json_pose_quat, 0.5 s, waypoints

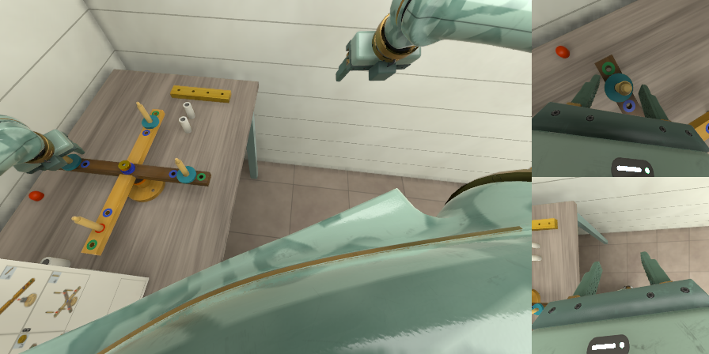R 413 -380 317, 47 -17 -86, -35 -94 -1, 68. L 616 359 131, 47 18 -87, 34 -94 -1, 68. Base. Camera 100 -25 638, 43 -18 -89, -39 -92 0
{"right": {"position": [0.413, -0.380, 0.317], "rotation": [0.044, 0.950, -0.171, 0.257], "gripper": 0.068}, "left": {"position": [0.616, 0.359, 0.131], "rotation": [0.048, -0.952, -0.166, -0.254], "gripper": 0.068}, "base": [0.000, 0.000, 0.000]}

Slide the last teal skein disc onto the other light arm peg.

{"right": {"position": [0.412, -0.380, 0.317]}, "left": {"position": [0.589, 0.373, 0.210], "rotation": [0.040, -0.958, -0.146, -0.245]}, "base": [0.000, 0.000, -0.001]}
